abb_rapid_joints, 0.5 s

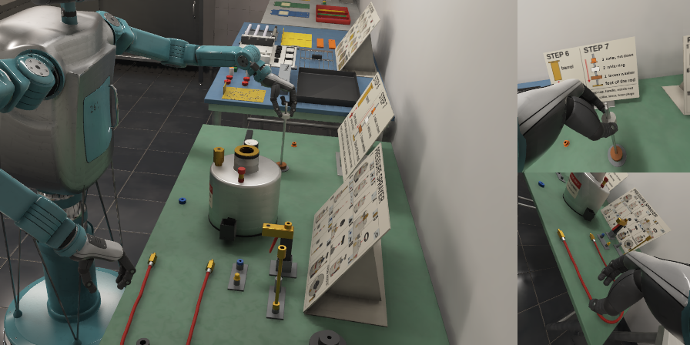R joints 62 108 -90 108 134 -26 -66, 329 -499 114, 0 0 -100, 87 50 0, 40, tips 15 19 124, 23 74 125, 6 74 125. L joints 59 52 -45 87 56 -51 56, 655 310 204, 21 -48 -85, -94 -34 -4, 13, tips 17 -26 124, 15 -63 126, 7 -44 67. Torso joints 260. Base. Camera 678 -1330 868, -5 88 -48, 99 10 6
T_ROB_R: MoveAbsJ [61.5,108.3,-89.8,108.3,134.2,-25.8,-65.9], vmax, fine, tool0;
T_ROB_R: g_MoveTo 39.8;
T_ROB_R: Set_thumb [15.1,19.5,124.0];
T_ROB_R: Set_index [23.5,74.5,125.1];
T_ROB_R: Set_middle [6.3,74.0,124.8];
T_ROB_L: MoveAbsJ [59.3,51.9,-44.5,87.0,56.2,-51.1,55.7], vmax, fine, tool0;
T_ROB_L: g_MoveTo 12.9;
T_ROB_L: Set_thumb [16.7,-25.7,124.2];
T_ROB_L: Set_index [15.5,-62.9,125.8];
T_ROB_L: Set_middle [6.8,-44.2,66.9];
Set_torso [260.3];
Set_base [0.0,0.0,0.0];

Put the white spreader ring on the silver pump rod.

T_ROB_R: MoveAbsJ [61.5,108.3,-89.8,108.4,134.2,-25.8,-65.9], vmax, fine, tool0;
T_ROB_R: Set_thumb [15.2,19.1,124.0];
T_ROB_R: Set_index [23.4,74.6,125.1];
T_ROB_R: Set_middle [6.4,74.5,124.8];
T_ROB_L: MoveAbsJ [51.5,47.1,-46.3,78.7,51.1,-39.8,53.0], vmax, fine, tool0;
T_ROB_L: g_MoveTo 0.0;
T_ROB_L: Set_thumb [16.9,-30.1,123.3];
T_ROB_L: Set_index [16.1,-57.8,124.6];
T_ROB_L: Set_middle [6.7,-44.3,67.1];
Set_base [0.1,0.0,0.0];
